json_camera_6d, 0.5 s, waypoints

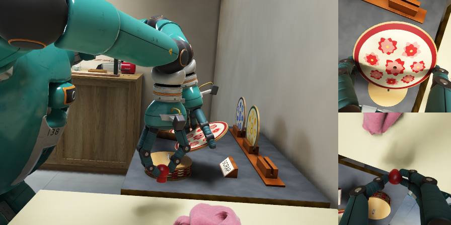R -14 117 691, -6 98 20, -91 2 -40, 20, tips 0 -20 144, 12 18 146, -12 18 146. L 86 70 882, 26 94 20, 24 14 -96, 126, tips 0 85 139, 12 -84 140, -12 -83 141. Base. Camera 338, 6 -98 -20
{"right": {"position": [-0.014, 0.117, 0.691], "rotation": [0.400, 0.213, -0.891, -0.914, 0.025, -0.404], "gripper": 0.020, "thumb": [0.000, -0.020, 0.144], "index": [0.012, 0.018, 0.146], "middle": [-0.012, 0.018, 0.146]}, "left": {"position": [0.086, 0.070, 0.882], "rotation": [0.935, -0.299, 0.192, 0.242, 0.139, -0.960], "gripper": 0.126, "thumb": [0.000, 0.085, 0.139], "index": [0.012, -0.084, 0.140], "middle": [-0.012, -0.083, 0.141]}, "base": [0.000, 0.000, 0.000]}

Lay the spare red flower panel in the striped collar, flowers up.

{"right": {"position": [-0.014, 0.117, 0.691], "rotation": [0.400, 0.213, -0.891, -0.914, 0.025, -0.404], "gripper": 0.005, "thumb": [0.000, 0.010, 0.129], "index": [0.012, -0.007, 0.134], "middle": [-0.012, -0.008, 0.134]}, "left": {"position": [0.016, 0.080, 0.876], "rotation": [0.938, 0.051, 0.343, 0.330, 0.179, -0.927], "gripper": 0.126, "thumb": [0.000, 0.077, 0.143], "index": [0.012, -0.078, 0.143], "middle": [-0.012, -0.077, 0.143]}, "base": [0.000, 0.000, 0.000]}
